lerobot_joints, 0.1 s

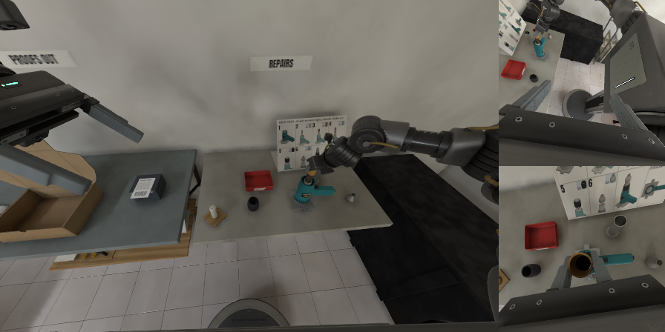R joints 92 45 -102 105 -57 -24 -46, 619 -279 993, 51 10 -85, 18 -98 0, 34. L joints 102 59 -41 132 -66 53 -64, 313 189 1344, -10 -74 -67, -99 1 13, 110. Torso joints 798. Base. Camera 132 -2 1496, 71 -2 -71, -2 -100 0
{"right_j1.pos": 92.2, "right_j2.pos": 45.1, "right_j3.pos": -102.4, "right_j4.pos": 105.1, "right_j5.pos": -57.3, "right_j6.pos": -24.3, "right_j7.pos": -45.8, "right_grip.pos": 31, "left_j1.pos": 102.1, "left_j2.pos": 59.2, "left_j3.pos": -41.0, "left_j4.pos": 132.3, "left_j5.pos": -66.1, "left_j6.pos": 53.3, "left_j7.pos": -63.9, "left_grip.pos": 100, "t1.pos": 797.6, "forward.pos": 0.0, "left.pos": 0.0, "turn_left.pos": 0.0}

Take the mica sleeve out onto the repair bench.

{"right_j1.pos": 95.1, "right_j2.pos": 44.5, "right_j3.pos": -101.2, "right_j4.pos": 106.5, "right_j5.pos": -61.2, "right_j6.pos": -22.5, "right_j7.pos": -42.7, "right_grip.pos": 0, "left_j1.pos": 102.2, "left_j2.pos": 59.2, "left_j3.pos": -41.1, "left_j4.pos": 132.2, "left_j5.pos": -66.2, "left_j6.pos": 53.3, "left_j7.pos": -64.0, "left_grip.pos": 100, "t1.pos": 797.6, "forward.pos": 0.0, "left.pos": 0.0, "turn_left.pos": 0.0}
